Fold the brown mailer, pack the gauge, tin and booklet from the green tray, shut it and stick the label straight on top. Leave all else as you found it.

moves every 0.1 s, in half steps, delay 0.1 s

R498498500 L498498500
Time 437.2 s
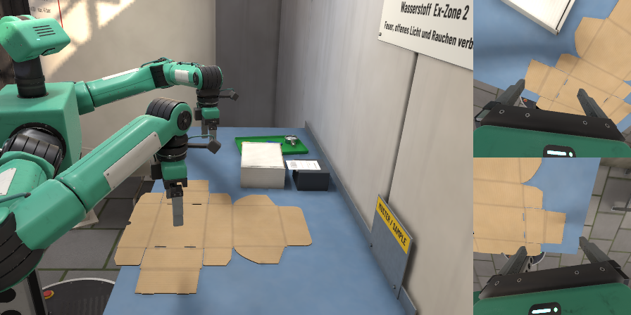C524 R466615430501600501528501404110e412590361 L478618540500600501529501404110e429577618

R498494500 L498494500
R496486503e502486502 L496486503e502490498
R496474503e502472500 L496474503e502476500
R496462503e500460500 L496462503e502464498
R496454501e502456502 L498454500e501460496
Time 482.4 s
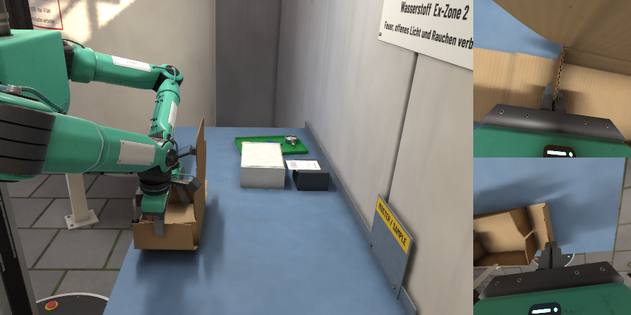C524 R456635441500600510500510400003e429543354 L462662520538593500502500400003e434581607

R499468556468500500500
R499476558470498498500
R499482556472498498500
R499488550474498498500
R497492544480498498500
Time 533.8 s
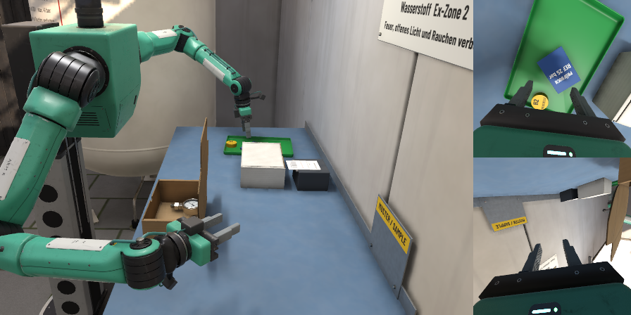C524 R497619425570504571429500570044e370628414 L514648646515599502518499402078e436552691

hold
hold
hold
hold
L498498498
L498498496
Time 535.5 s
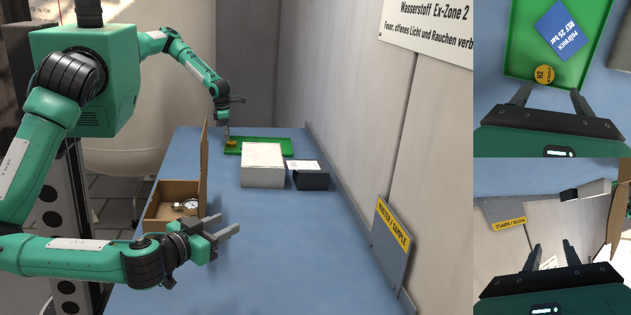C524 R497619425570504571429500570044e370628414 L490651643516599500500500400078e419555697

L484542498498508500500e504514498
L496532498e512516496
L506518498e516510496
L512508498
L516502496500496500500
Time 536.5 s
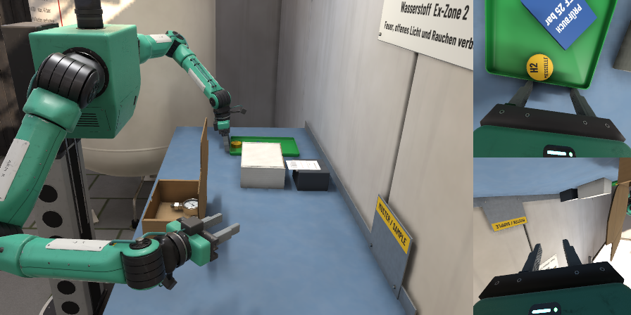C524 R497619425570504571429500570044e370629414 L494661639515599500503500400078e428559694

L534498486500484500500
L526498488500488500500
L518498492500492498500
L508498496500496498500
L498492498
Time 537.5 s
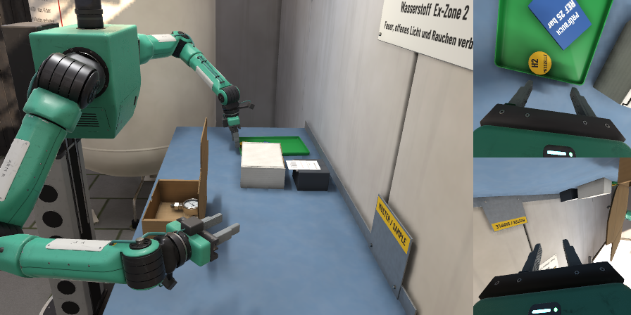C524 R497619425570504571429500570044e370629414 L502653636516599502516500401078e433558692

L538482536e508486498
L528494518e516490494
L514500506e512496496
Le504502498
hold
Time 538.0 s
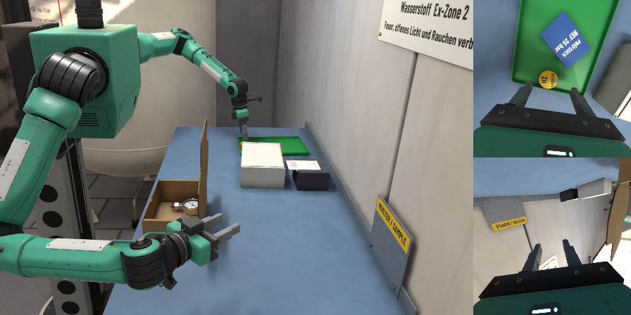C524 R497619425570504571429500570044e370629414 L511649643515599502516500401078e434556692

hold
L504512510500498500500
L510526516500496500500
L506534512
L500538504
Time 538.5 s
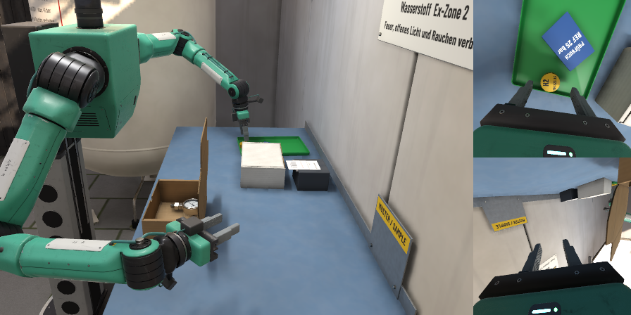C524 R497619425570504571429500570044e370628414 L512652645515599502517500402078e435557692

L498534500
L498530498
L498520500
L498510500
L498502500
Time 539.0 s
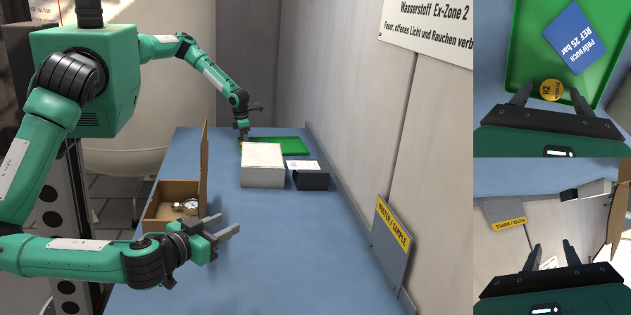C524 R497619425570504571429500570044e370628414 L512661645515599503518500402078e438560690

hold
L498498498500500500465
hold
hold
hold
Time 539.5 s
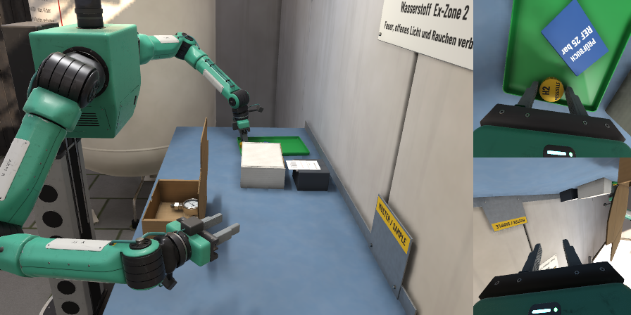C524 R497619425570504571429500570044e370628414 L512661645515599503518500402048e438560690

hold
hold
L498488500500500500497
L498474500500500500497
L496446496500500500497
L492422486500498500497e480476510
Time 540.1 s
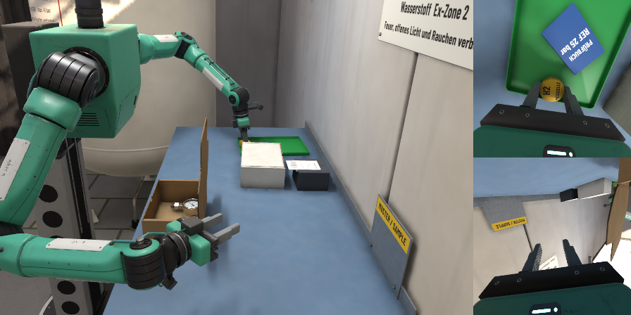C524 R497619425570504571429500570044e370628414 L512658645515599503518500402046e437559691

L476412456500494500497e486472508
L460416424500490500497e500480500
L448440404500488500497e518488494
L442468392500488500497e540494482
L441488386500488500497
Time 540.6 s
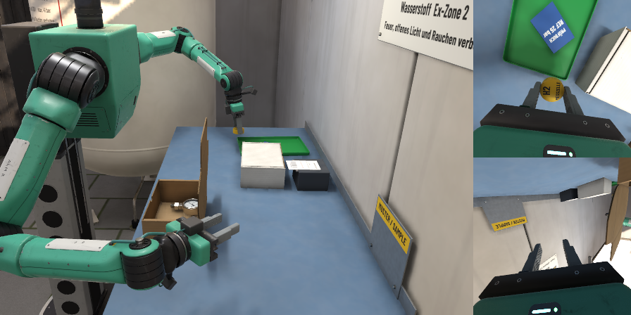C524 R497619425570504571429500570044e370629414 L503638627515599504525500403046e435554692

L439494382500488500497
L437496382500488502497
L437494384498488502500e592510440
L439494384498488500500e598510430
L439496384498488500497e602518414
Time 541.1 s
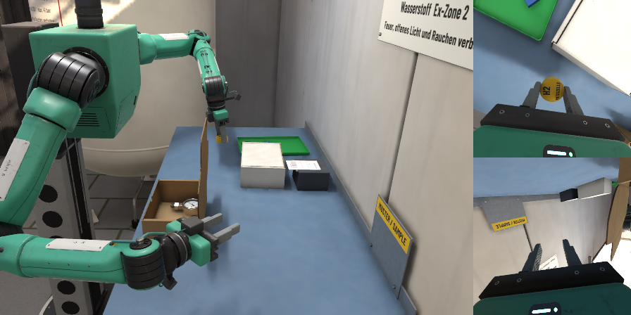C524 R497619425570504571429500570044e370628414 L486637595515599506536500407046e456556681

L439496384500488502497e604526399
L437494386500488502497e599532382
L435496388498488500500e589532372
L433494388498488500500
L431494390498490502497
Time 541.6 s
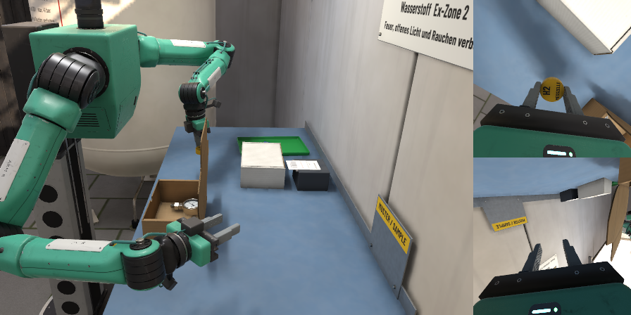C524 R497620425570504571429500570044e370629414 L469636563514599508546500411046e483563650

L431494390498492500500
L437496388500496500500e537536342
L449496384500498500497e523524344
L469496378e511516358
L487498374498500500497e499514372
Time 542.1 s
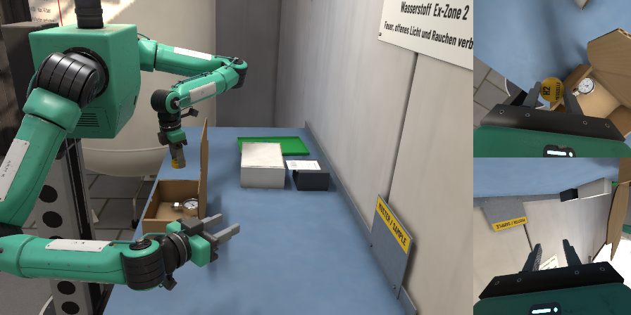C524 R497619425570504571429500570044e370628414 L454635531514599509551501414046e496573608

L499500372498502500497e491508380
L501506376498502500497
L500538402
L498574434498500500500
L500592468498500500497
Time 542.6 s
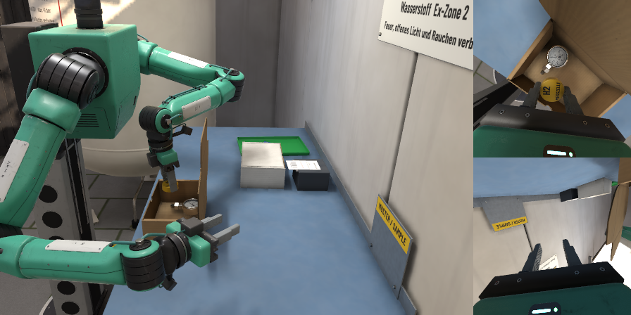C524 R497620425570503571429500570044e370629414 L453641499513599509551501414046e493577576

L502590492498500500497e484542492
L502570504
L500548504e488538508
L498530502e486542510
L498518502e488534508
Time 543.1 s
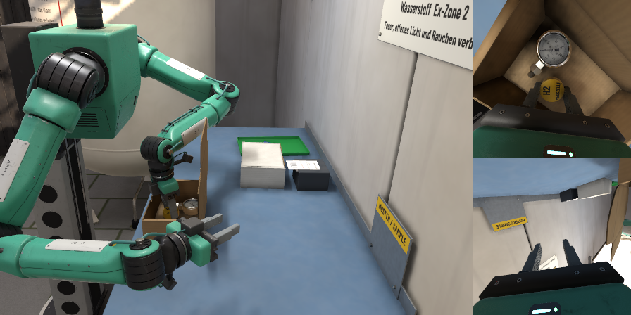C524 R497620425570504571429500570044e370628414 L453660497513599508551500414046e488589573

L500508504e494518504
L500504504500500498510
L498500502
hold
hold
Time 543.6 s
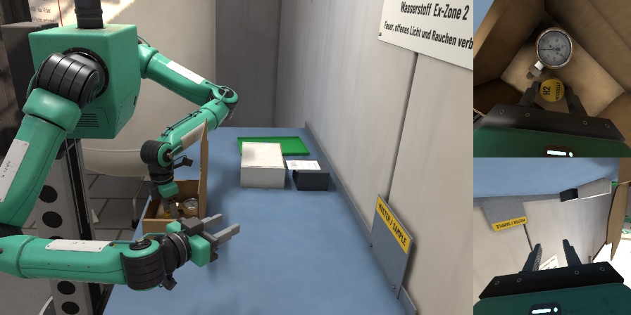C524 R497619425570504571429500570044e370629414 L453662497514599508551500414056e487593574

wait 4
L500498504
hold
hold
L498500502
hold
L496492502
L492458498
L488420496
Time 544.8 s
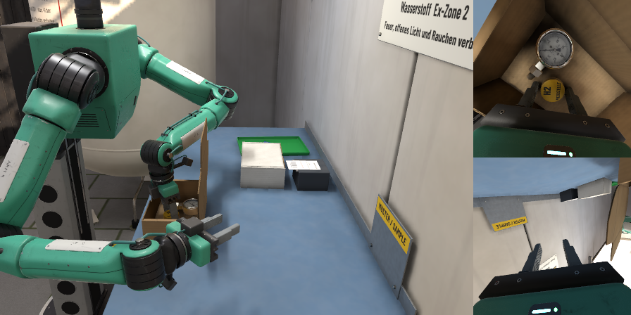C524 R497619425570504571429500570044e370629414 L453662497514599508551500414056e487593574

L486390500e516452490
L486382514e520444498
L494414560
L503458608
L509486634
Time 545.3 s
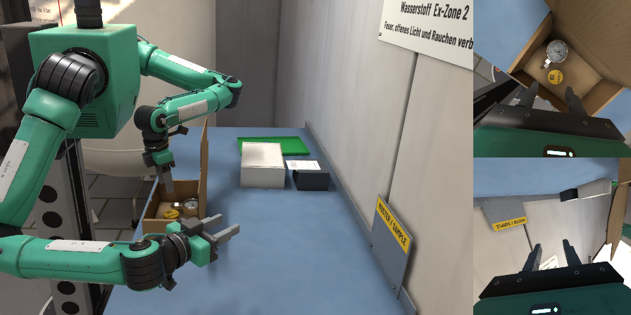C524 R497620424570503571429500570044e370628414 L450636502514599508551500414056e491582577

L511498640500500500540e515486634
L521504636500496502540
L533504632502492502540
L547502628500490502500
L559502622500488502500e463464666
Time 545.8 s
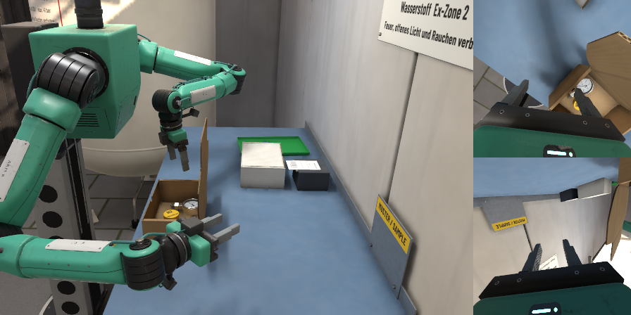C524 R497619425570504571429500570044e370629414 L456635538513599507553499415104e494579615

L565502620500486502500
L565500620500486500500
L565500620498486500500
L565500620498486502500e407464630
L565500620500486502500e407462610
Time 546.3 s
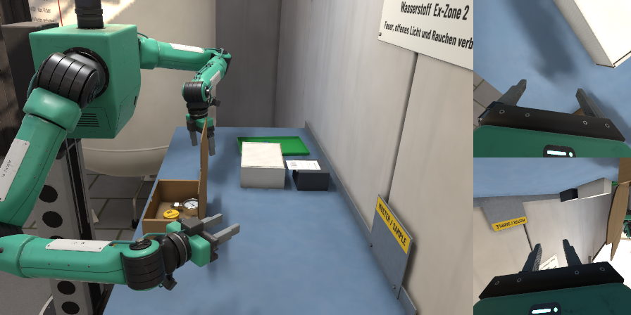C524 R497619425570504571429500570044e370629414 L474635571510599507563499422104e477570658

L563500620500486502500e406470594
L563500618500486500500e410474578
L563500618500486500500
L565500618500486502500
L571502614498484502500
